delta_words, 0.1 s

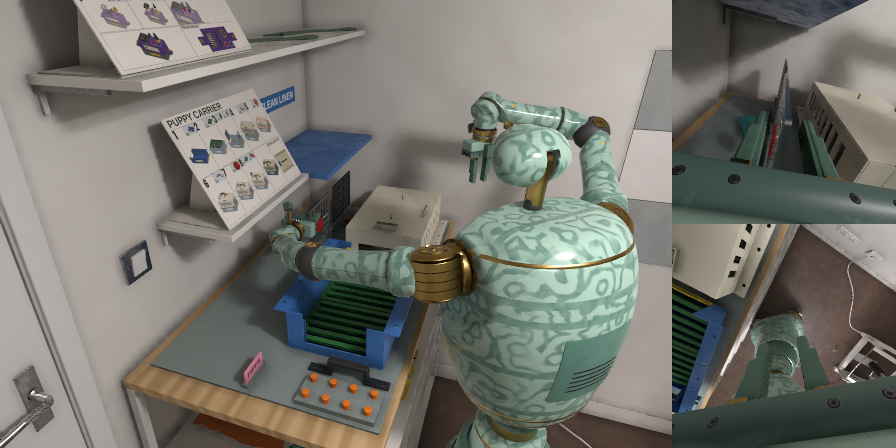R 423 501 1296, -1 100 -1, 93 1 37, 29. L -95 673 1407, 35 4 93, 94 0 -35, 35. Base. Camera 1728, -1 45 89, 100 1 0

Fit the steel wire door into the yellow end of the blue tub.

R right 0 L down 1 near 1 close 35 B500500500
